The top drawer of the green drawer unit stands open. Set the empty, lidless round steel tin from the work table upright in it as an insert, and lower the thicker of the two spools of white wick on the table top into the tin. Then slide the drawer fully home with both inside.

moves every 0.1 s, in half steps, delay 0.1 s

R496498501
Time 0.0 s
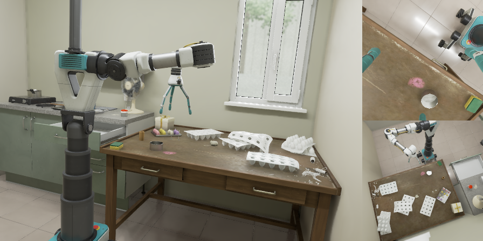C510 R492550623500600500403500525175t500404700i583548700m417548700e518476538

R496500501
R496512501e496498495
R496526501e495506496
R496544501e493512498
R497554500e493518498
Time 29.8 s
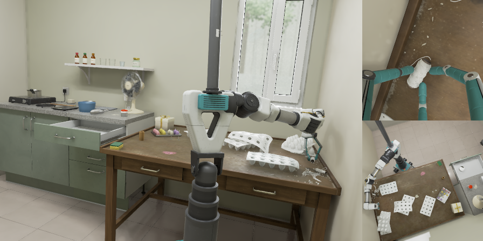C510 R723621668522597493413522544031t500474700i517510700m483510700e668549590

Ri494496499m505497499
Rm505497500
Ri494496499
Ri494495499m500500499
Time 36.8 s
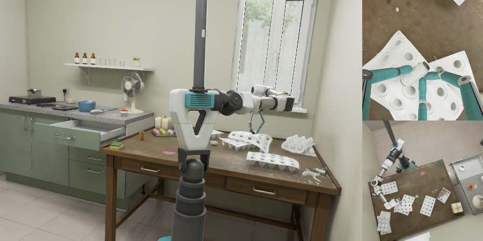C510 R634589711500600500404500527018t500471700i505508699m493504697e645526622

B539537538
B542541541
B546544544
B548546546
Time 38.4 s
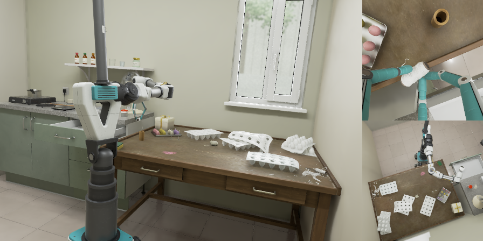C510 R411589768501600500405500470018t500471700i505508699m493504697e475527699

B539537538
B536534534
B532531531
B528527527
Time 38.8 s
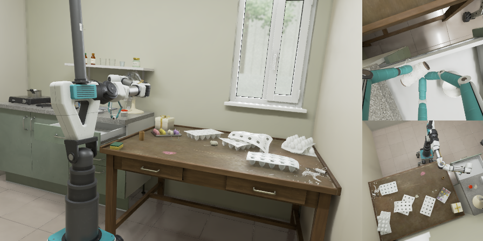C510 R366589764500600500409500460018t500471700i505508699m493504697e436527703

B524523523
B520518519
B515513515
B510509510
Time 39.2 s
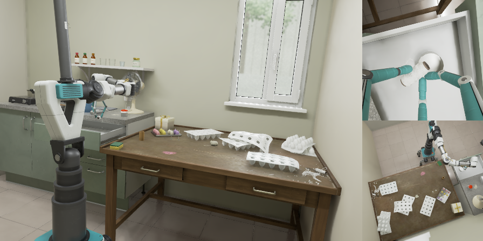C510 R342589760500600500411500454018t500471700i505508699m493504697e411527702

B505505505
hold
hold
hold
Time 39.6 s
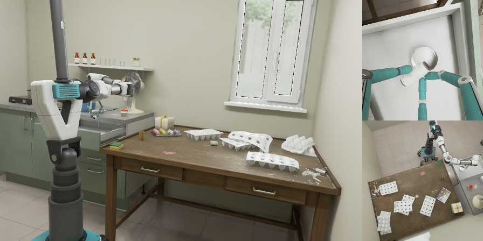C510 R335589758500600500412500452018t500471700i505508699m493504697e405527702

hold
hold
hold
R502496496
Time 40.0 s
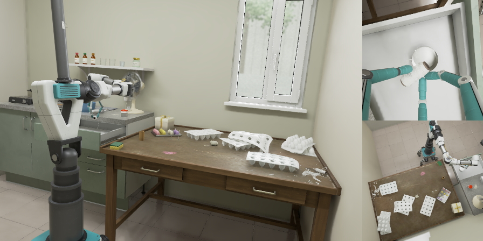C510 R335589758500600500412500452018t500471700i505508699m493504697e405527702

hold
R502498496
R501508494
R498522491
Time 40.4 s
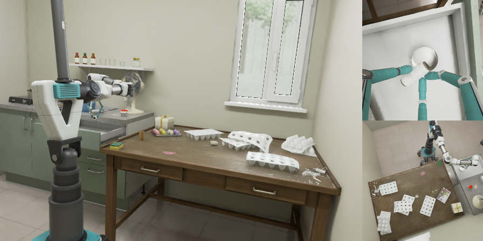C510 R335589758500600500412500452018t500471700i505508699m493504697e405527702

R493550488
R491578484
R487600483
R487612483
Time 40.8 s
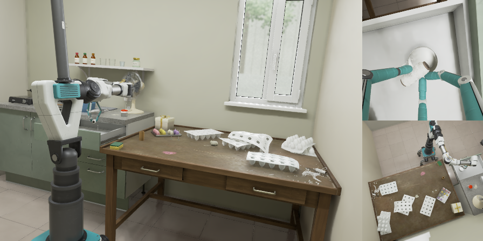C510 R334597757500600500412500452018t500471700i505508699m493504697e405528702

R492606486
R497592490
R501574494
R502558496
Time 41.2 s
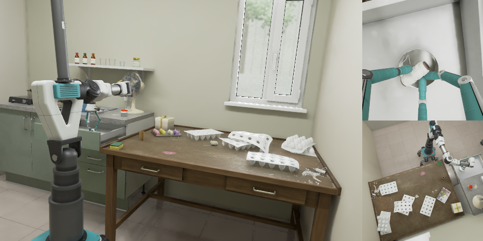C510 R332617755501600500412500452018t500471700i505508699m493504697e403528702

R502544496
R502532496
hold
R502506496
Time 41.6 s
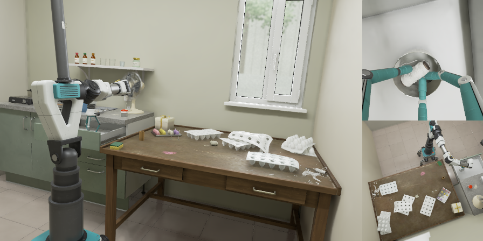C510 R332625755500600500412500452018t500471700i505508699m493504697e401526703

R502498496
hold
hold
R505494496i496492498m500501500
R507494500t500507499i503496499m495503501
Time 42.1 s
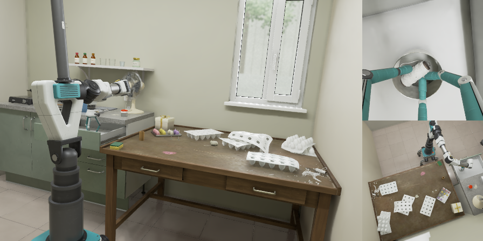C510 R332626755500600500412500452018t500471700i505508699m493504697e401526703

R508492501t500505500i512501500m489506502
R508490501t500506500i514502500m489506502
R508486501t500501500i514504499m489506501
R507484500t500501500i509502500m495503501
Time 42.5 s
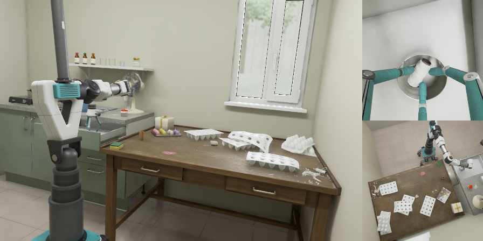C510 R333625756500600500412500452031t500476700i518511700m483510699e401527703

R507480500t500496500i508503500m494503501
R506476498i502502500m496502500
R505470496i500501500
R504464495
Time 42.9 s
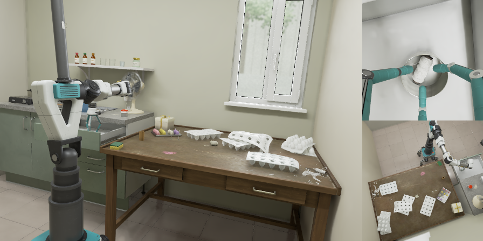C510 R333622757500600500412500452044t500472700i526514699m476514700e403527703

R501444492
R497422487
R491402469
R482392451502500499500t500503500i497499500m502499500
